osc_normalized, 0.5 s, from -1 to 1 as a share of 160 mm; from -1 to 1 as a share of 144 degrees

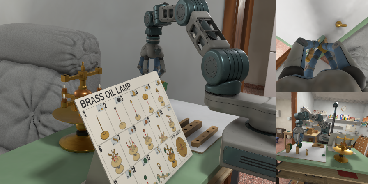R 652 -264 144, 1 0 -100, 100 1 1, 32, tips 0 -26 157, 14 0 158, 0 26 158, -14 0 157. Base. Camera -136 1074 498, 52 -81 -26, -84 -55 4

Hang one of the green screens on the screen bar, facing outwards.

[-0.111, 0.460, 0.435, 0.000, 0.000, 0.000, 0.79, 0.000, 0.015, -0.010, -0.028, 0.000, -0.016, 0.006, -0.034, -0.021, 0.023, 0.000, -0.020, 0.000, 0.000, 0.000]
